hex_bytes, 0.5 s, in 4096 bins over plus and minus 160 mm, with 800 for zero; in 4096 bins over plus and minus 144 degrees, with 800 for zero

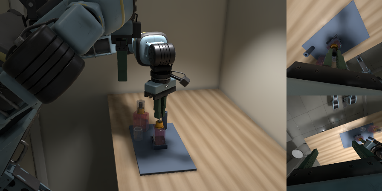R -50 223 730, 0 100 0, -5 0 100, 110. L 58 449 945, -1 100 0, -66 0 -75, 14. Camera 1379, 0 38 93, 100 0 0

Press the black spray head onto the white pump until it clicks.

8008008008008008000008037FF84B800800800FF3
